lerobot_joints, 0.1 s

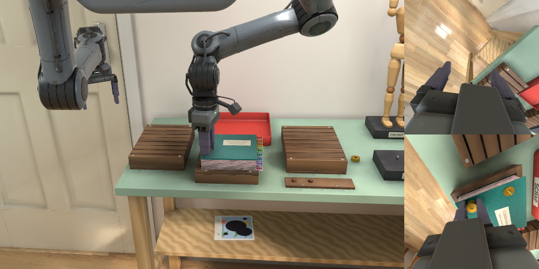R joints 51 16 -106 104 -73 -43 99, 218 -38 86, 0 0 -100, 98 -21 0, 25. L joints -2 3 8 103 16 -102 7, 410 333 147, 0 0 -100, 50 -87 0, 94. Torso joints 531. Base. Camera -773 -166 599, 90 13 -43, 12 -99 -4
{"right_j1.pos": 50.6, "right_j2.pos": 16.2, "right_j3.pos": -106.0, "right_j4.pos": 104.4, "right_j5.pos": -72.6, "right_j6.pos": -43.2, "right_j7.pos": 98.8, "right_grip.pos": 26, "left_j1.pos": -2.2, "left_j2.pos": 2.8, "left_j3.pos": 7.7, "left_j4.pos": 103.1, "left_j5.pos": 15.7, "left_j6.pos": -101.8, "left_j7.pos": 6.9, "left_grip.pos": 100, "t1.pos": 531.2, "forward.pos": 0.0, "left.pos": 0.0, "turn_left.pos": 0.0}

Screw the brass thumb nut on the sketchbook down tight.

{"right_j1.pos": 50.5, "right_j2.pos": 16.4, "right_j3.pos": -106.1, "right_j4.pos": 104.6, "right_j5.pos": -72.6, "right_j6.pos": -43.8, "right_j7.pos": 120.5, "right_grip.pos": 18, "left_j1.pos": -2.2, "left_j2.pos": 2.8, "left_j3.pos": 7.7, "left_j4.pos": 103.2, "left_j5.pos": 15.7, "left_j6.pos": -101.8, "left_j7.pos": 6.9, "left_grip.pos": 100, "t1.pos": 531.0, "forward.pos": 0.0, "left.pos": 0.0, "turn_left.pos": 0.0}
